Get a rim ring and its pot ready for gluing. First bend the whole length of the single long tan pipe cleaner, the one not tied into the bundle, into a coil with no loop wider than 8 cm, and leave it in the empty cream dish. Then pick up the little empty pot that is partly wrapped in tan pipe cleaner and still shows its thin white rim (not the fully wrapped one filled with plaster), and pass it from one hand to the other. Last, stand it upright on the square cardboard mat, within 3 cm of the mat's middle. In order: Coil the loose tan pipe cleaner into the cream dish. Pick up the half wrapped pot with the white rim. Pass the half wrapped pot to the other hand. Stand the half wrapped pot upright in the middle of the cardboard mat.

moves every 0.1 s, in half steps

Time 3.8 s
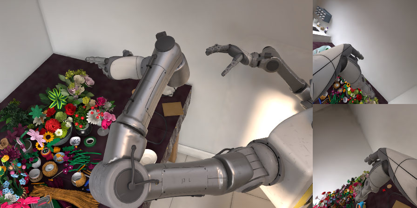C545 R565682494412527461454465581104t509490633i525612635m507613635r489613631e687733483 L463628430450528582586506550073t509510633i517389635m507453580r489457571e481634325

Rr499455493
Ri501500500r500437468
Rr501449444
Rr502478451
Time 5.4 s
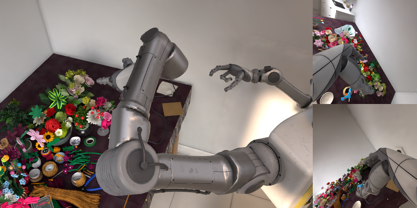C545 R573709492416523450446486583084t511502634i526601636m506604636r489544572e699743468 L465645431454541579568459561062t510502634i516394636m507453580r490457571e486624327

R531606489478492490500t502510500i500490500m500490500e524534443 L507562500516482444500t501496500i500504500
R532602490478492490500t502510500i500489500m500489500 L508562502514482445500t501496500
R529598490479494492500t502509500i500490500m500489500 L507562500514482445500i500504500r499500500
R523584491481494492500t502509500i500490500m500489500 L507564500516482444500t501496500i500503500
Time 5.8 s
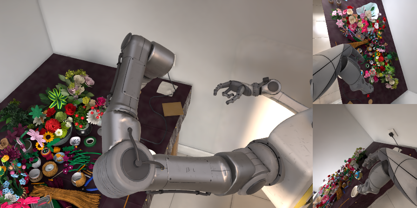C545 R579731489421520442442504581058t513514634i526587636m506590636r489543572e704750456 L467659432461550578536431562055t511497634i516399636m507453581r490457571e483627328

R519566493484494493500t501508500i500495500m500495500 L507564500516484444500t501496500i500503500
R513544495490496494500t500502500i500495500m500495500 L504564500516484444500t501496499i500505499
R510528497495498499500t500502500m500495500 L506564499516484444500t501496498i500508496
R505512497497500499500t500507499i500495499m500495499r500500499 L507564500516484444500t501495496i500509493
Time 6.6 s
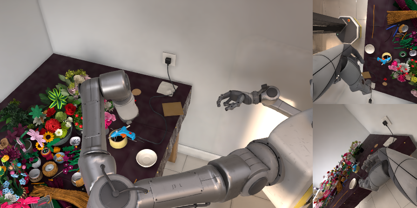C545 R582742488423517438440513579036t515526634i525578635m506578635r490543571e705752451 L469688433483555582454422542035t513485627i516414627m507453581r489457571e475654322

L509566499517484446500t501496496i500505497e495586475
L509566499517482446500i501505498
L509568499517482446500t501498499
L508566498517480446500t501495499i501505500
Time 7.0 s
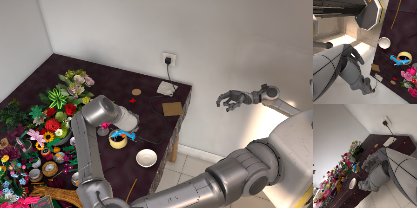C545 R582742488423517438440513579040t514523634i525579636m506579635r489544571e705752451 L471702433493550587421444526029t514482623i517420623m507453581r489457571e474674318

L510562497516476449500t500497500
L511556496514470454500t501497500i500503500
L512552493512464458500t500498500
L513544490511458463500t501496500i500501500
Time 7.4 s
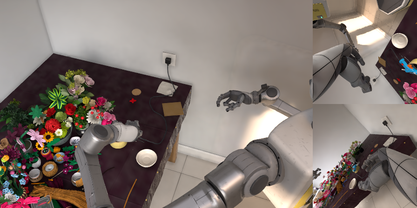C545 R582742488423517438440513579040t514523634i525579636m506579635r489544571e705752451 L472715433490543590403474502023t515478622i517424623m507453581r489457571e480695311

L513540487510454466500t500498500i500502500m500500499
L512538486508452467500t500492498i501509497m500500497r500499498
L511538487508450467500t500498500i500500501m500500499r501500500
L512538488508450467500i500497501m500500501r500500501
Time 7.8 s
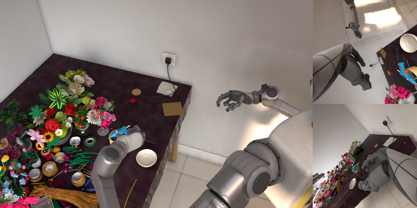C545 R582742488423517438440513579040t514523634i525579636m506579635r489544571e705752451 L473724430470543585406500466014t516472621i518429622m507453578r489456570e491706301

L513538487507450468500r500500501
L512536488507450468500
L512536488507452468500
L512536488508452467500
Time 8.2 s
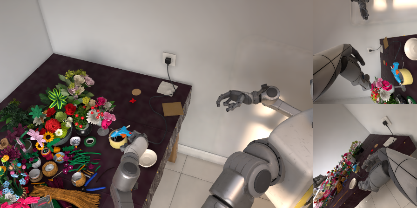C545 R582742488423517438440513579040t514523634i525579636m506579635r489544571e705752451 L474733428452550572428524435018t516473622i518425624m507453580r489456571e499710293

L511536491508450467500
L511534491507450468500
L511534491507450468500
L508536490507450468500
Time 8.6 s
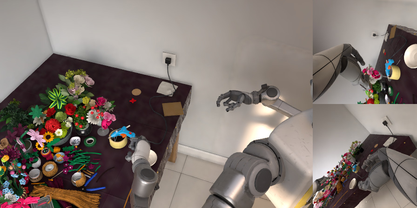C545 R582742488423517438440513579040t514523634i525579636m506579635r489544571e705752451 L476741425442560555464542416018t516473622i518425624m507453580r489456571e497705292

L508536490507450468500
L508536490505450469500
L507534489504450467500
L506534490504450467500
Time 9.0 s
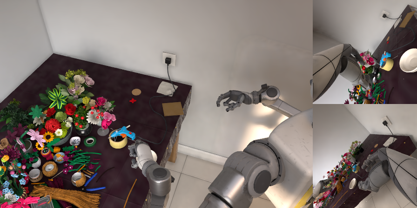C545 R582742488423517438440513579040t514523634i525579636m506579635r489544571e705752451 L476750422442573536508549413018t516473622i518425624m507453580r489456571e497711296

L507536491504450467500e516574535
L505534492507450468500e524578539
L504534491507450468500e530580543
L504534491504450467500e532580546
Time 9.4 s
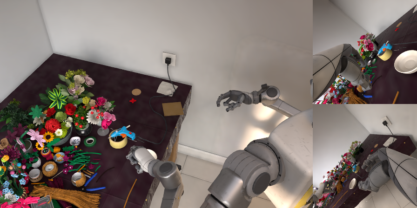C545 R582742488423517438440513579040t514523634i525579636m506579635r489544571e705752451 L477759419452585520551546427018t516473622i518425624m507453580r489456571e502727303

L504534491504450467500e534578552
L502534492505452469500e535572554
L502534492505452469500e535566554
L500528493504458472500
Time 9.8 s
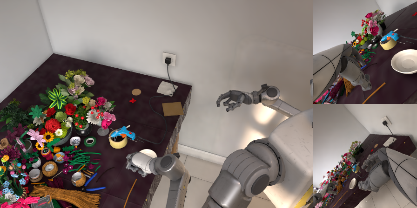C545 R582742488423517438440513579040t514523634i525579636m506579635r489544571e705752451 L478768417470595509582531453018t516473622i518425624m507453580r489456571e510742313

L500522493503466477500
L500516496501474486500
L500508496500484493500
L501502497500492496500
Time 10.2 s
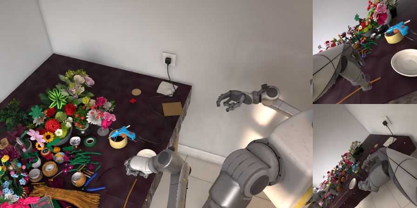C545 R582742488423517438440513579040t514523634i525579636m506579635r489544571e705752451 L479772415480598506593521471018t516473622i518425624m507453580r489456571e515749319

hold
L500498500
hold
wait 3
R503498498 L502496499
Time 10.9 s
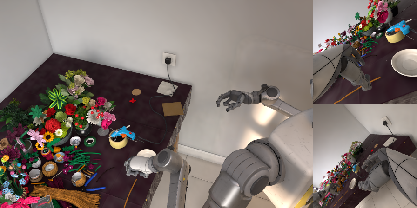C545 R582742488423517438440513579040t514523634i525579636m506579635r489544571e705752451 L479772415481598505594520472018t516473622i518425624m507453580r489456571e515749320

hold
hold
R501498497 L501500497
L501506497500502496500
L498514497498504489500
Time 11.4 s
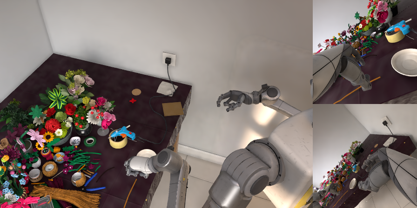C545 R582742488423517438440513579040t514523634i525579636m506579635r489544571e705752451 L479772415482598505594518471018t516473622i518425624m507453580r489456571e515749319

R502498499 L495526496494508482500
L495536496491512477500
L497542495492510479500e484486493
L498542497496506486500
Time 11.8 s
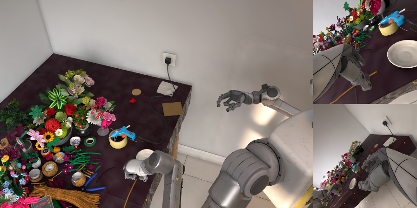C545 R582742488423517438440513579040t514523634i525579636m506579635r489544571e705752451 L478780415497600501593503464018t516473622i518425624m507453580r489456571e513747318

L500532496499504494500
L501520497
L502510499
hold
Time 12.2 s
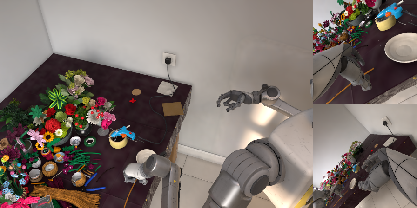C545 R582742488423517438440513579040t514523634i525579636m506579635r489544571e705752451 L478786414500600500593500462018t516473622i518425624m507453580r489456571e513747317

hold
hold
L502500499
L502504499
L502508499
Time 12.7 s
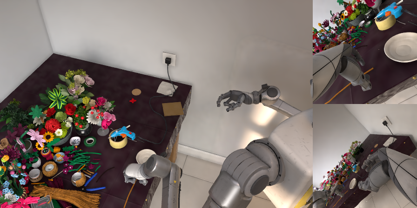C545 R582742488423517438440513579040t514523634i525579636m506579635r489544571e705752451 L478786414500600500593500463018t516473622i518425624m507453580r489456571e514747317

L501510497
L501510497
L502510499
L502508499
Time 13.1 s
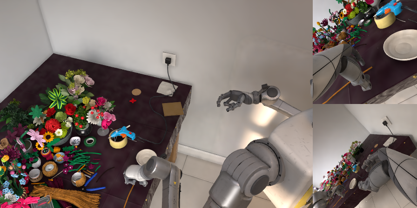C545 R582742488423517438440513579040t514523634i525579636m506579635r489544571e705752451 L478789414500600500593500463018t516473622i518425624m507453580r489456571e515748317

L502508499
L502510499
L500510500
L502510499
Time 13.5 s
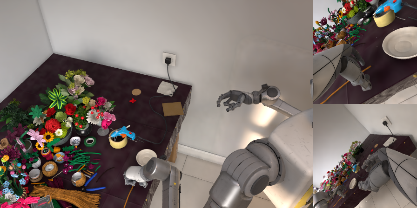C545 R582742488423517438440513579040t514523634i525579636m506579635r489544571e705752451 L478791414500600500593500463018t516473622i518425624m507453580r489456571e515748317

L502508499
L502508499
L502510499
L502510499
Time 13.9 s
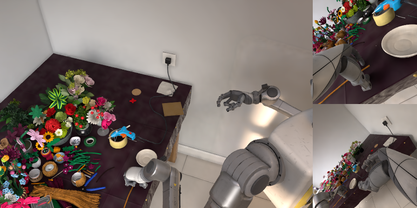C545 R582742488423517438440513579040t514523634i525579636m506579635r489544571e705752451 L478793414499600500593501463018t516473622i518425623m507453580r489456571e516749317

L502498499
Li499500501
hold
hold
hold
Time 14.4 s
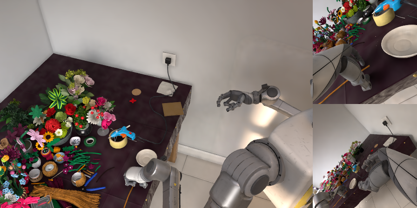C545 R582742488423517438440513579040t514523634i525579636m506579635r489544571e705752451 L478793414500600500593500463018t516473622i517425624m507453580r489456571e516749317

hold
Lt500498500i500502500
Lt501495500i501505500
hold
Lt501495500i501505500
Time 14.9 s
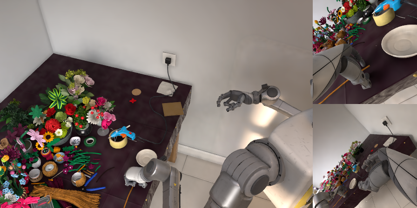C545 R582742488423517438440513579040t514523634i525579636m506579635r489544571e705752451 L478793414500600500593500463011t516469622i518429624m507453580r489456571e516749317

Lt501495500i500505500
Lt501495500i500505500
Lt501495500i500505500
Lt501495500i501505500
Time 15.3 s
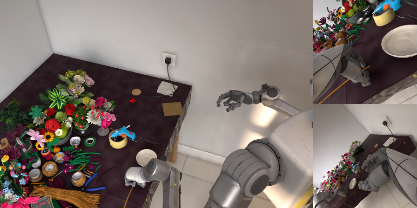C545 R582742488423517438440513579040t514523634i525579636m506579635r489544571e705752451 L478793414500600500593500463002t517463622i518435624m507453580r489456571e516749317

Lt501495500i501505500
Lt501495500i501505500
Lt501495500i500505500
Lt501495500i500505500
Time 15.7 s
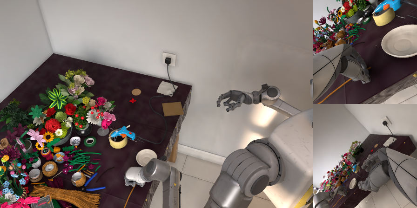C545 R582742488423517438440513579040t514523634i525579636m506579635r489544571e705752451 L478793414500600500593500463000t518457622i519440624m507453580r489456571e516749317

Lt501495500i500504500
L501500497t501495500i501505500
Lt501494499i501506499
Lt500496499i500503499
Lt501493497i501506497m500500498r500500498
Lt501492496i501507496m500500496r500500497
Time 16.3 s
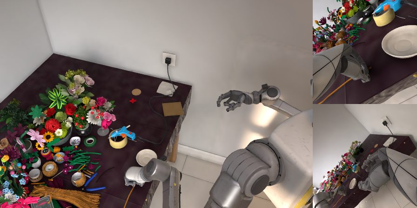C545 R582742488423517438440513579040t514523634i525579636m506579635r489544571e705752451 L478793414500600500593500463000t519455624i519441625m507453579r489456570e516749317

Lr500500497
Lt501492497m500500497r500500497
L502498499t501490496i501509496m500500497r500500497
Lt501487495i502511494m500500497r500500497
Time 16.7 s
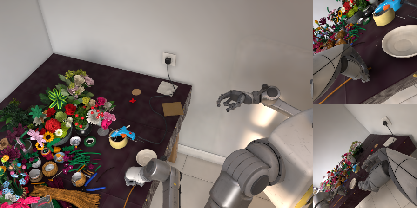C545 R582742488423517438440513579040t514523634i525579636m506579635r489544571e705752451 L478793414500600500593500463000t519455624i519442625m507453574r489456566e516749317

L502496499t502487494m500500497r500499497
L501490497t502487494i503512493m500500497r500499497
L502480496t502487494m500500497r500499497
L505466497t502487494m500500497
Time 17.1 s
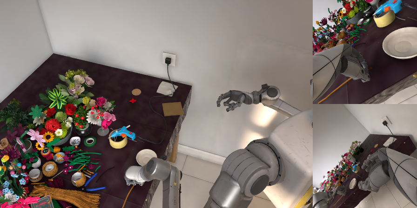C545 R582742488423517438440513579040t514523634i525579636m506579635r489544571e705752451 L478790414500600500593500462000t519454623i523442625m507453570r489455562e516748317

L510454497t501488494i499512493m500499497r500499498
L513442499500502504500t501488494
L514438501502504511500t502488494m500499499r500499499
L516440504504508519500t502487495e488490496
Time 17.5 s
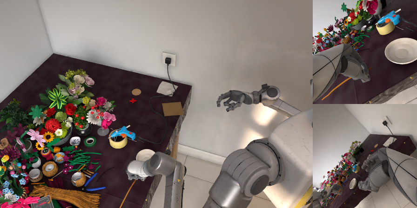C545 R582742488423517438440513579040t514523634i525579636m506579635r489544571e705752451 L481778414494600502592506461000t519455623i519442625m507452568r489454560e514747317

L516448507505512527500t501487495e490490492
L514458512507516540500t501487495e500494488
L515468517509520546500t501487494e509496483
L518472519511524549500t501487494e512492477
